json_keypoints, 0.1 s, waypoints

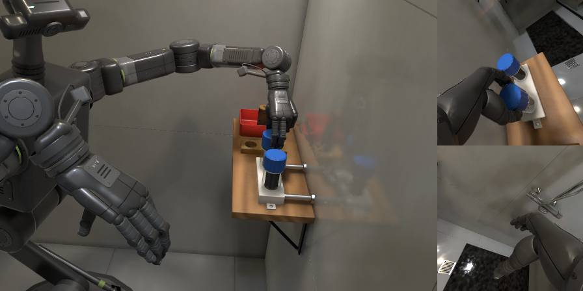R 401 -340 275, 0 0 -100, 100 0 0, 96, tips 15 -12 123, 21 106 124, 4 106 125, -13 107 122, -28 104 102. L 586 278 126, 0 0 -100, -34 94 0, 52, tips 16 -13 124, 24 -80 125, 6 -80 125, -10 -43 56, -22 -41 51. Base. Camera 593 -729 688, -14 85 -52, 98 19 6
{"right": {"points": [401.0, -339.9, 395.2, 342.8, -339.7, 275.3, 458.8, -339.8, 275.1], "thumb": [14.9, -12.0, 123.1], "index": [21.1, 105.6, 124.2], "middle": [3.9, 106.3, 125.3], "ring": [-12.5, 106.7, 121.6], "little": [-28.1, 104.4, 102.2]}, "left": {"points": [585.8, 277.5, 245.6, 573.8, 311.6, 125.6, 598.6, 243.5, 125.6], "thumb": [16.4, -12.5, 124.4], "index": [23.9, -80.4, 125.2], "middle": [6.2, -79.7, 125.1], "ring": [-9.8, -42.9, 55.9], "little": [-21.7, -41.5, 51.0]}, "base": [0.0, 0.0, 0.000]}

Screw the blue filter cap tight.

{"right": {"points": [400.7, -340.1, 395.1, 342.6, -340.0, 275.2, 458.6, -340.1, 275.1]}, "left": {"points": [585.8, 277.4, 245.6, 575.8, 313.5, 125.6, 595.2, 241.3, 125.6], "thumb": [16.4, -11.5, 124.4], "index": [23.9, -81.4, 125.2], "middle": [6.2, -80.7, 125.1], "ring": [-10.0, -43.2, 55.8], "little": [-21.3, -41.5, 50.9]}, "base": [-0.1, -0.8, -0.001]}
